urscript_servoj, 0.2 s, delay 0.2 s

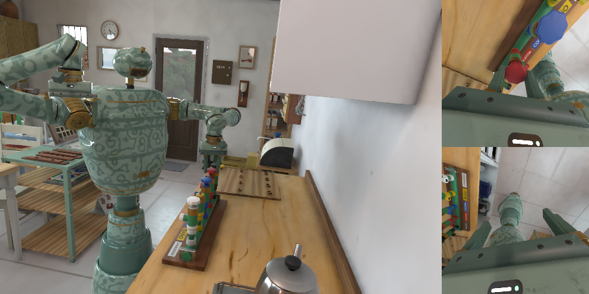R joints 150 75 -102 127 -115 154 -156, 252 -331 442, 0 0 -100, -50 -87 0, 110. L joints 91 37 -86 109 127 -114 72, 424 142 223, 0 0 -100, -60 -80 0, 41. Torso joints 444. Base. Camera 1135 -684 619, -61 75 -26, 76 64 8
servoj([2.6232, 1.3140, -1.7787, 2.2100, -2.0128, 2.6855, -2.7309]) # right
rq_move(0) # right
servoj([1.5850, 0.6459, -1.5052, 1.8951, 2.2091, -1.9828, 1.2508]) # left
rq_move(161) # left
set_torso([0.444])
set_base([0.000, 0.000, 0.0000])

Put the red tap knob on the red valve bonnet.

servoj([2.6243, 1.3096, -1.7795, 2.2049, -2.0138, 2.6872, -2.7338]) # right
servoj([1.5315, 0.6459, -1.4881, 1.8913, 2.1632, -1.9811, 1.2436]) # left
rq_move(184) # left
set_torso([0.443])
set_base([0.000, 0.000, 0.0001])
